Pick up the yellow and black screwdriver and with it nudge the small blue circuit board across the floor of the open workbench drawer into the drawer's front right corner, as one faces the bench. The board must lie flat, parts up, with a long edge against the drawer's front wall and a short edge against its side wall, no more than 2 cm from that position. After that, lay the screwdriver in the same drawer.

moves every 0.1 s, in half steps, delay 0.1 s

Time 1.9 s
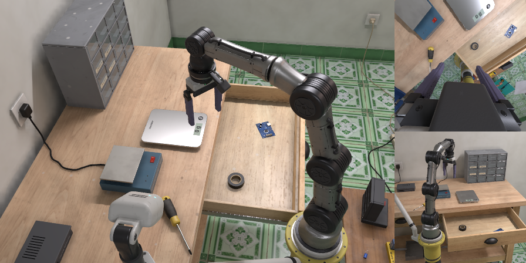C548 R494698440500600500582500557080e552641396

hold
R497504496500494500500
R493510493500484502500
R487516486501468506500
R482524481501454506500
R477530478502446508500
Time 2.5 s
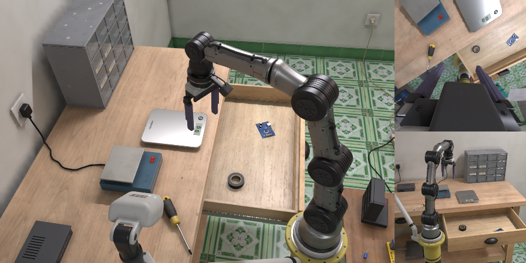C548 R492701438497600500571502571080e553641395

R475532474502440508500
R474532472502440508500
R474532472502440510496
R475532474502438510500
R474532472500438508500
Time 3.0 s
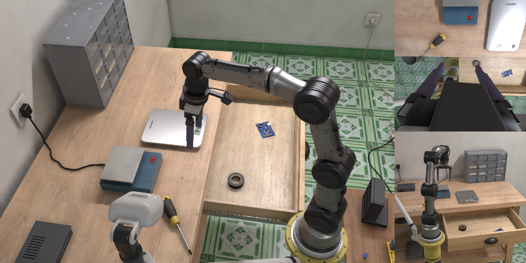C548 R486709431491600499527504596077e553641393

R476534472500440508500
R476534472498440511500
R476534472498438509500
R477534474498438509497
R477534474498440509500
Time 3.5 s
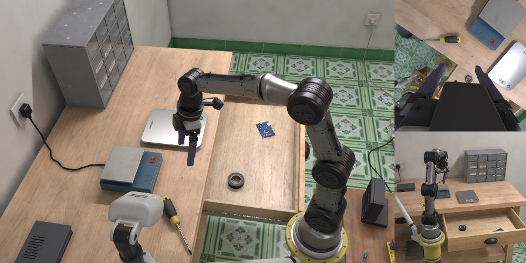C548 R478719423485598489462504592076e550642394

R478534472496440509500
R478536472494438509500
R479536474493438507496
R480536473493440505500
R482536473491440506500
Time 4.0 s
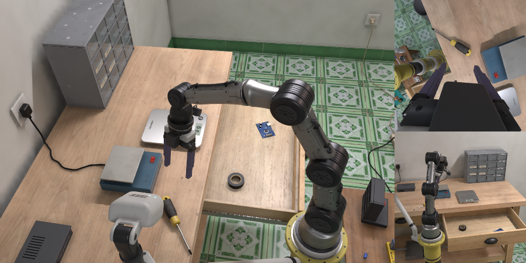C548 R472729415488596476417504555069e542646397

R483538475491440506500
R483540475491440506497
R485540474489438504500
R485540476489438504500
R488542478491442504500
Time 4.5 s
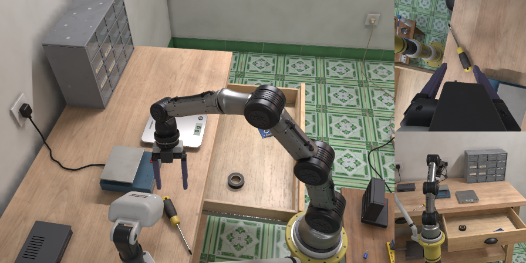C548 R468739409501593464400503505066e529653402

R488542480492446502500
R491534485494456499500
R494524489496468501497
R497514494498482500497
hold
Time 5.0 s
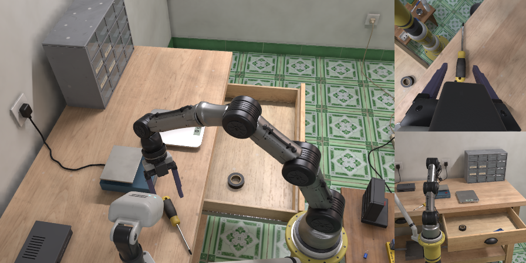C548 R465749403518591462409500458063e517662403

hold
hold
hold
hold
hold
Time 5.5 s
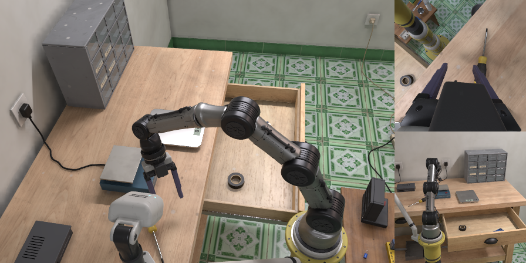C548 R465749403518591462410500457063e516662403

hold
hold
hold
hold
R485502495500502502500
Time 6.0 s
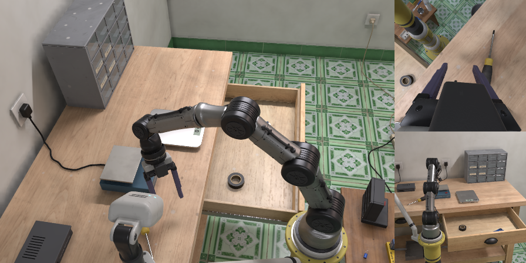C548 R465749403518591462410500457063e516662403

R467504490502504502500
R450504483506508501500
R435506480507512503497
R430506477507512505500
R435510478507510505497
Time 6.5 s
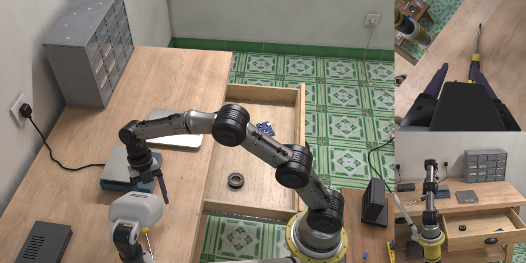C548 R453751400514593465407500464060e510666401

R454524485505508503500
R474538493502506502497
R487544498
R496542499
R500534500
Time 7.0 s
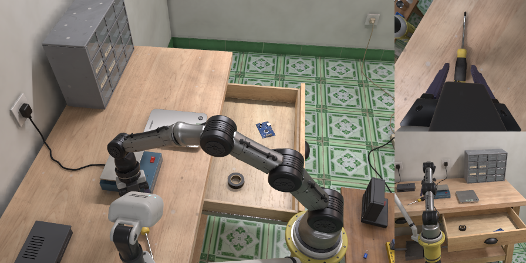C548 R444758397511594467405500469054e503673399

R500526500
R502514500
hold
hold
R498500500500500500460
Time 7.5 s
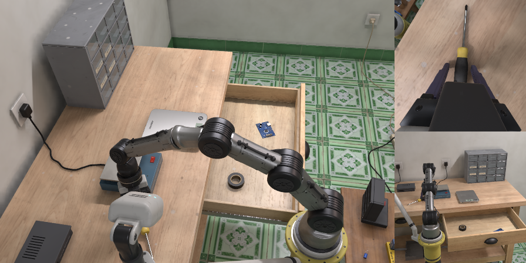C548 R444764396511594467405500469054e502675400

R498500500500500500460
R500500500500500500460
R502500500500500500466
R500498500
R500482500
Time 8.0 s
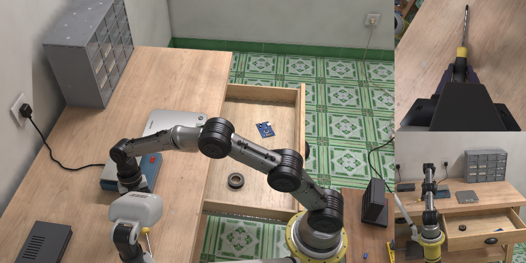C548 R444764396511594467405500469032e502675400

R500462502
R504446507502504500500
R509436513502508500500
R519430525504514501500
R525432534506520501500
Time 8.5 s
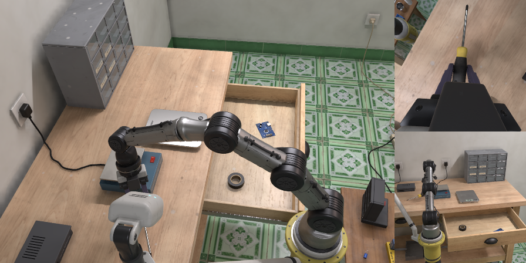C548 R445751399509594468404500473032e505670400

R522446530504518501500
R516464521504514499500
R508482511
hold
hold
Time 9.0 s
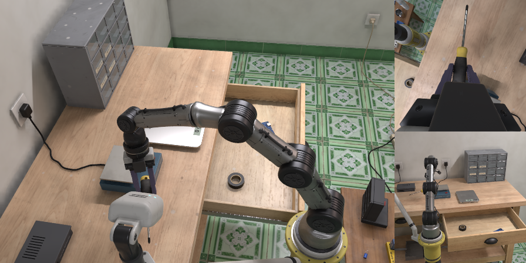C548 R450740405505596471401500486032e514662400

hold
R507498507500510502500
R517496515500524502500
R529496525498538500500
R539496533498548498500
R545494540500556498500
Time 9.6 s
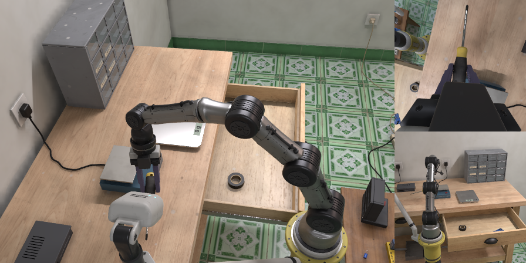C548 R453740408499596471400500503032e519658401

R549494541502560500500
R549494543502560500500
R550494545500558498500
R550496545500558498500
R548496546500560498500
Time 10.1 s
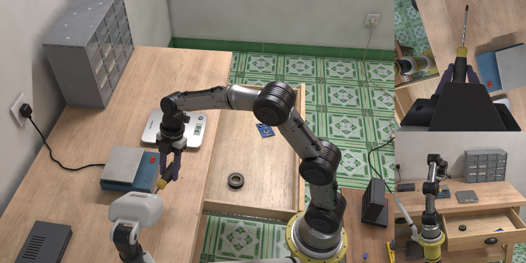C548 R467738420484596476417500556032e535650402

R548496548500560498500
R550496549502560498500
R550496549502560498500
R551498551500558498500
R553500553499558496500
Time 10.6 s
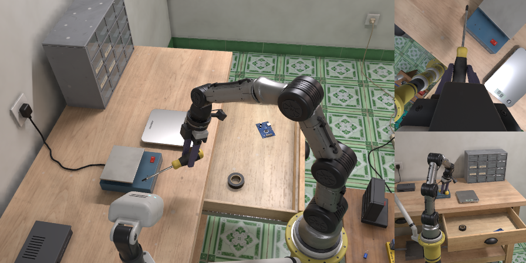C548 R480738433474596489462501593032e548646400

R553498553499560496500
R554500555499560496500
R554500557499560496500
R554502557499560496500
R554502559499560496500
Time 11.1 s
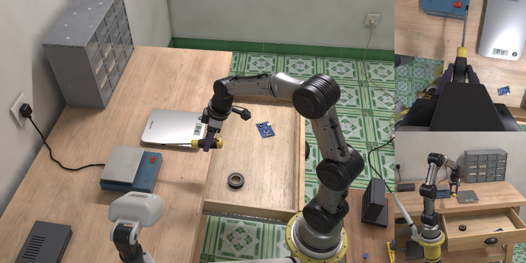C548 R494738447474597501513502599032e555644399

R554504559499560494500
R552508559497558494500
R550510557495558495500
R550510555493560493500
R549514554491560494500
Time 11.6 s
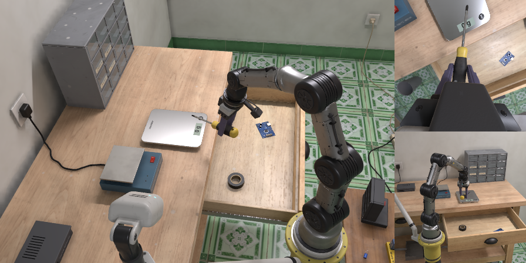C548 R510739465484598512570503572032e556645404

R545518552489558494500
R540522549485558495500
R537524546483556495500
R531530543479556496500
R526534540475554497500
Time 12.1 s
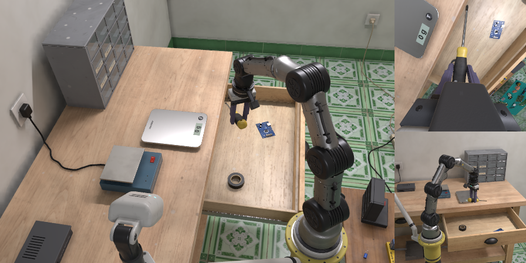C548 R522745479495600504597504522032e554650418

R521542537473552499500
R517550535474552501500
R513558534472552503500
R508564531471548506500
R505566527473542509500
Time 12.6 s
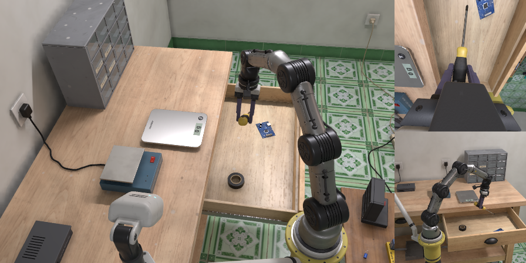C548 R528758490491598480595502470032e553664440

R502562522479534508500
R499550516485524507500
R498536511489516506500
R497518507494508503500
hold
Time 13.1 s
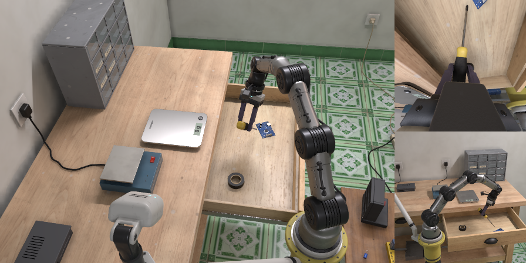C548 R528773495477591466583500443032e556679455

R500500500
hold
hold
hold
R502514498
R503526493
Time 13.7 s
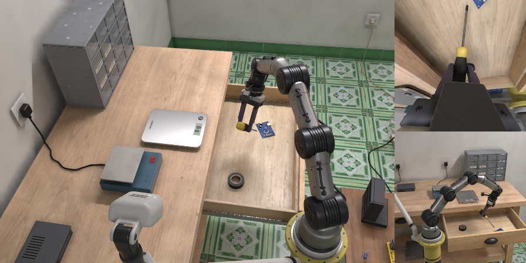C548 R528773495477591466582500443032e556680455

R505526495
R510520500
R517512505500502500500
R522504508
R525502513
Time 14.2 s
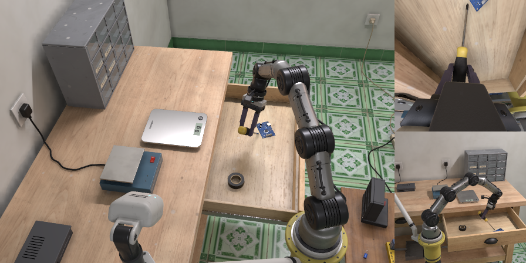C548 R530779495476591466582500442032e557682456

R528500517
R531500521
R529502525
R529502525
R529502525
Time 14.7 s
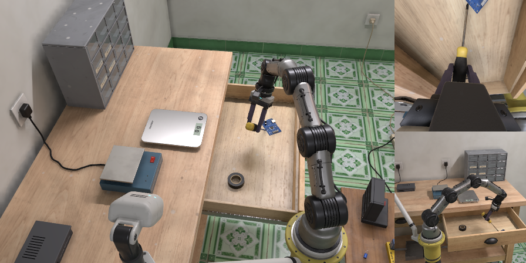C548 R538779501476591466582500442032e561685459

R527500525
R528500527
R526500528
R526500528
R524500530
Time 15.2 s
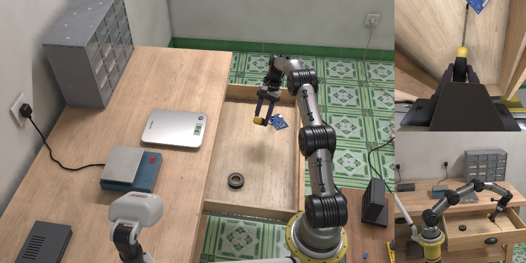C548 R546779508476591466582500442032e565691463

R522502530
R522502530
R523500532
R521500533
R519500533
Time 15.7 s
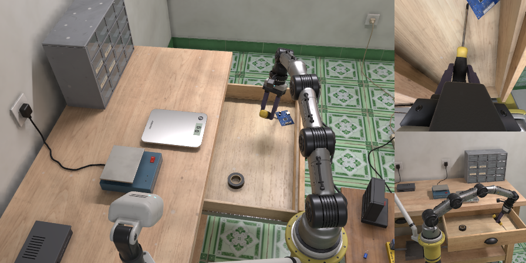C548 R552779517476591466582500442032e569700468

R518500531
R516500529
R511500524
R507502515
Re503554506
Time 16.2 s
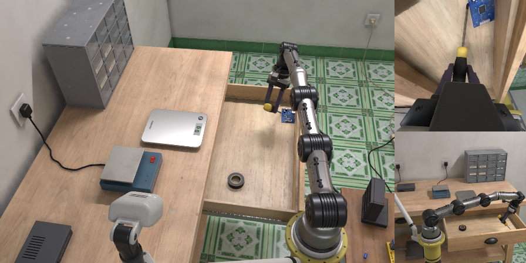C548 R556779524476591466582500442032e571718473

hold
hold
hold
R492498491
R482496481
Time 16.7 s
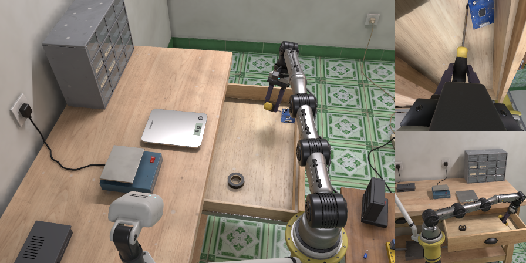C548 R557779526476591466582500442032e572724474

R478494470
R481496463
R483496454e491414473
R487496445
R494496448
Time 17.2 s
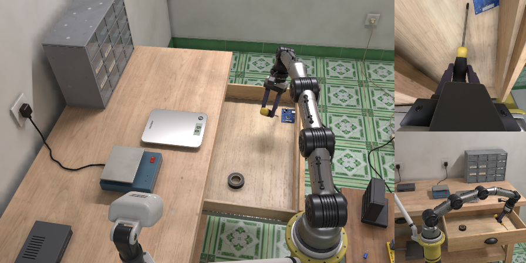C548 R552779517476591466582500442032e569700468

R502498461
R513500473
R523500481
R532502488
R537502493
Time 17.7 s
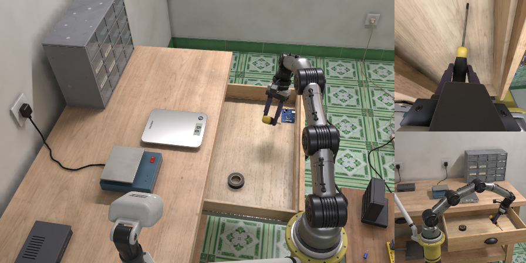C548 R554778507476591466582500442032e570689463

R529504500
R516506509
R509504515
R506502519
R507502525
